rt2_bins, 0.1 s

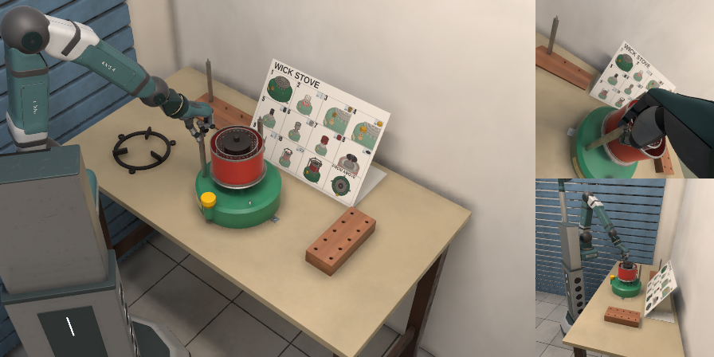R 224 -392 231, 1 -3 -100, 36 -93 4, 0, tips 3 36 124, 18 55 125, 6 44 70. Base. Camera -1178 -327 1427, 70 -13 -70, -18 -98 0

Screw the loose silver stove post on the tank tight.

0 128 128 128 128 128 128 249 128 122 129 127 134 129 128 128 128 128 128 128
